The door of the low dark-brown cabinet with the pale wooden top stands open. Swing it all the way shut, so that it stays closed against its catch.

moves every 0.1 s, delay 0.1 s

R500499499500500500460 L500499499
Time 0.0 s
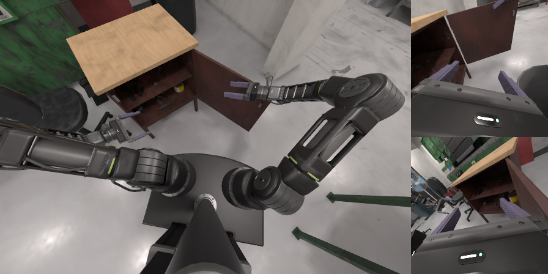C569 R531650378408523532539533586110e597570302 L417671339569542559546538420110e393565275

R504493497500500499460 L499499497
R509484494501500497460 L497499493
R516477493501500496460 L495499489
R523475496501500494460 L494499487
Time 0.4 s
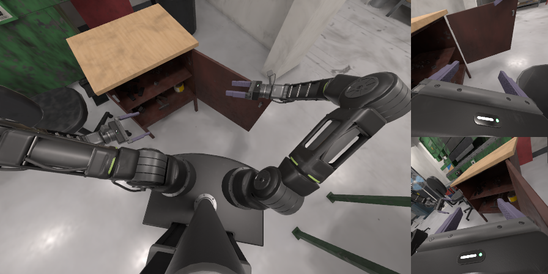C569 R534646377409526533540531586093e597567299 L416671337569542559546538420110e393565274

R531479503502499492460 L493499485
R539485510502499491460 L491499484
R544491516502500490460 L490500483
R546497520502500489460 L491500482
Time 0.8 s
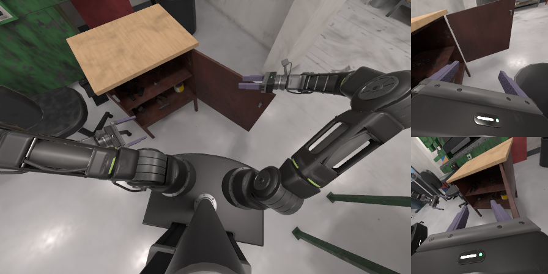C569 R549638380413536533543524587057e596560293 L413671331569542559546538420110e393565272

R546500522502499488460 L491500481
R547503522503500488460 L490499481
R546507520503500489465 L490499482
R545511518502500489500 L491499483
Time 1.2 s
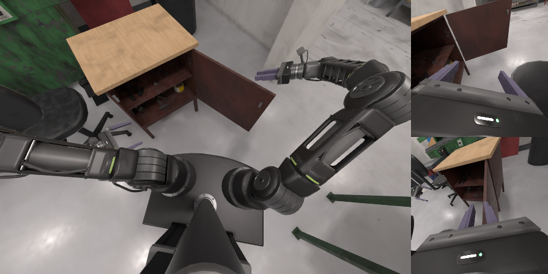C569 R569638389420550534546513588021e596564296 L408671323569542559546538420110e393566270

R537516512502500490500 L492500484
R527521505502500493500 L492500485
R518527496502500494500 L493499487
R510532489502501494500 L494499489
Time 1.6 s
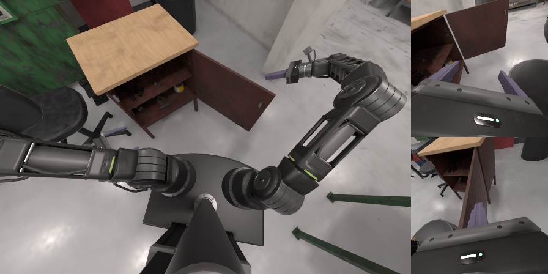C569 R584647393427559535546505589000e598571301 L404671316569542559546538420110e392566268

R502530487501501495500 L496499492
R498523488501500496500 L498499494
R498514492 L499500497
R499504497500500499500
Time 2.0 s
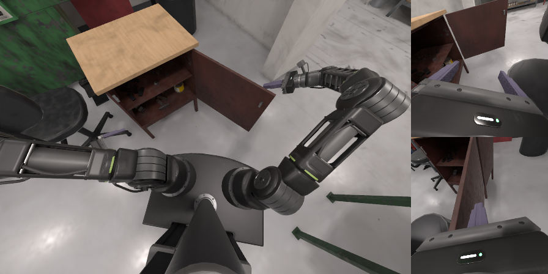C569 R585659388431563536547500589000e600571300 L403671313569542559546538420110e392567267

R500500499
R500499499 L500499499
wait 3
R500498499
hold
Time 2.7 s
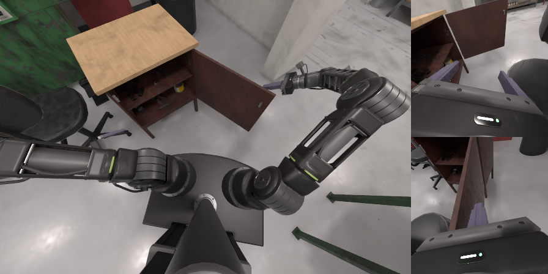C569 R585659388432564536547500588000e600571300 L403671313569542559546538420110e392567267

hold
R499500498
R495500493
R491499487
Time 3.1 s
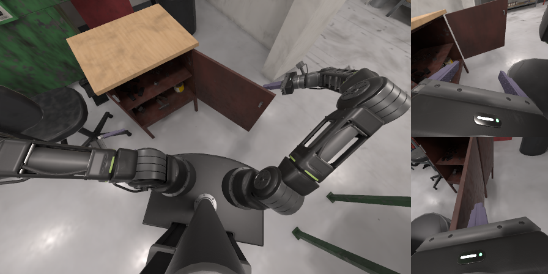C569 R584659388432564536547500588000e600571300 L403671313569542559546538420110e392567267

R488499484 L500499498
R486499481500499499500
R480499476500497499500
R473499469499495500500
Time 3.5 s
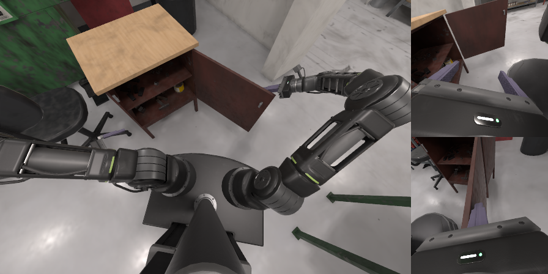C569 R578659380432564535546499589000e598563294 L402671313569542559546538420110e392567267

R466499465499493500500
R462500463500491500500
R458500463500490500500
R457499465500489500500
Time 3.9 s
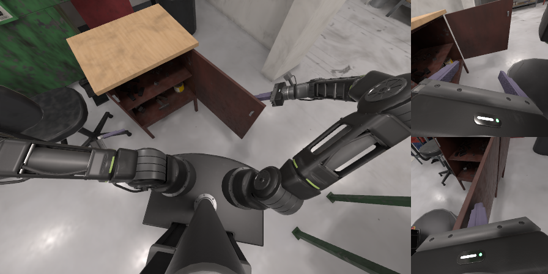C569 R565659367429565529538500593000e596557289 L403671313569542559546538420110e392567267

R455499468500488500500
R454500471499488500500
R452500473499488501500
R452500475500488500500
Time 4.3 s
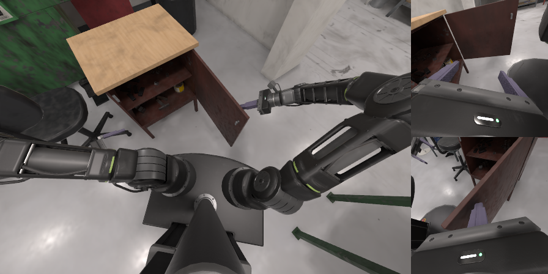C569 R545659353426565516521500598000e592552286 L403671313569542559546538420110e392567267

R451500478500489500500
R450499480500490500500
R450499483500492500500
R449499486500493500500
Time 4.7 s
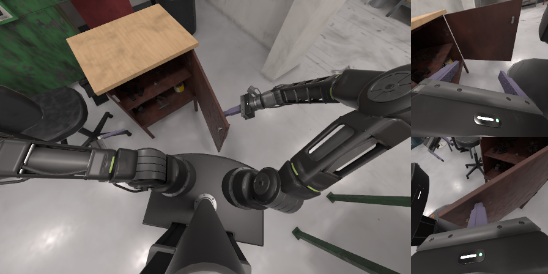C569 R523660343424565504505500600000e587551288 L403671313569542559546538420110e392567267

R449500488500494500500
R448500491500495500500
R448500494500496500500 L501499500
R448499496500498500500
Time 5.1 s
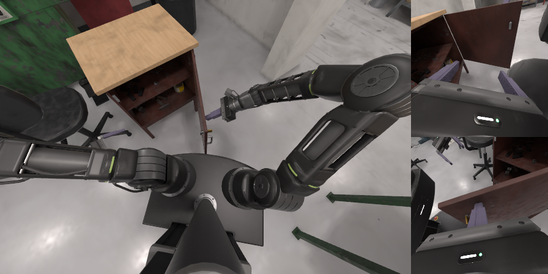C569 R497660338425566496494500600000e578552296 L403671313569542559546538420110e392567267

R448499499
R447499502500502500500
R448500505500504499500
R448499507501505500500
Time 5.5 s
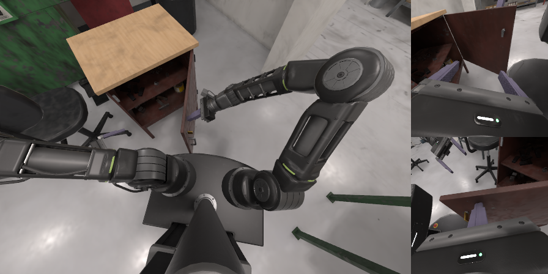C569 R476660338425566495494501600000e570554302 L403671313569542559546538420110e392567267

R449499510501507501500
R449499513500509502500
R449499516501510503500
R450499519501511503500
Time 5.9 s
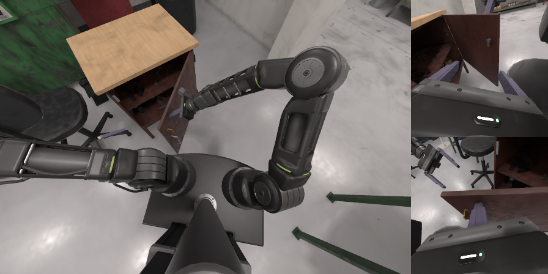C569 R453660342425566502503501600000e558558309 L403671313569542559546538420110e392567267

R452499522501513503500
R452498525501514503500
R454498528501515503500
R455498531502515503500
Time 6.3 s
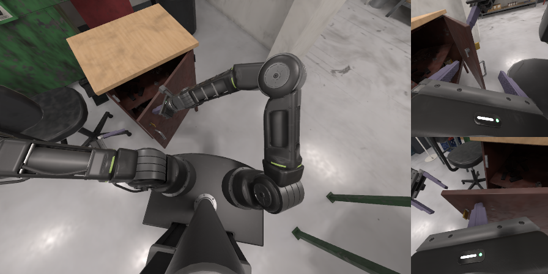C569 R430661350424563516521501598000e547568316 L403671313569542559546538420110e392567267

R458499532502514503500
R461498533501514503500
R466498532501513503500
R470498531502511502500
